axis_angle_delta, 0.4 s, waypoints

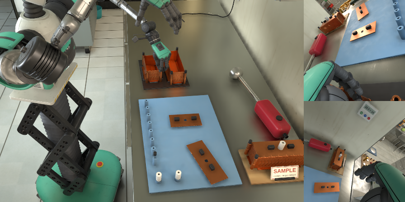R 479 -131 578, 0 0 -100, 100 0 0, 96, tips 15 -12 123, 21 106 124, 4 106 125, -13 107 122, -28 104 102. L 437 308 93, 6 -1 -100, -74 67 -5, 6, tips 14 -34 124, 23 -52 125, 5 -57 126, -11 -43 56, -22 -42 51. Base. Camera 596 -900 990, -12 72 -68, 98 18 1

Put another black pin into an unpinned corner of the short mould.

right position: 0.0 0.0 0.0
left position: 0.0 0.0 4.5; gripper: 2.8; thumb: 0.0 1.2 0.0; index: 0.0 -1.7 0.0; middle: 0.0 -1.2 0.0; ring: 0.0 0.2 0.4; little: 0.0 0.1 0.3
base: 0.0 0.0 0.0
